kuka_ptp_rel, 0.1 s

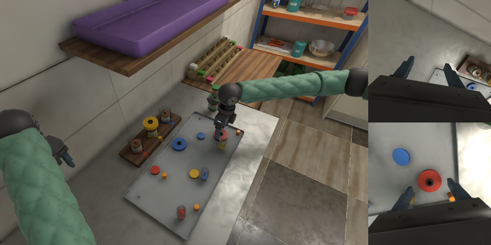R joints 53 53 -64 99 67 -88 41, 775 -352 51, 1 0 -100, 0 -100 0, 86. L joints 68 12 -37 49 40 -105 29, 1060 198 205, 1 0 -100, 18 -98 0, 75. Torso joints 761. Base. Camera 599 232 725, 37 -57 -73, -84 -54 -1

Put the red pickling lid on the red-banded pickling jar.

R: PTP_REL {A1 -0.08, A2 -0.09, A3 -0.04, A4 -0.14, A5 -0.10, A6 0.11, A7 -0.05}
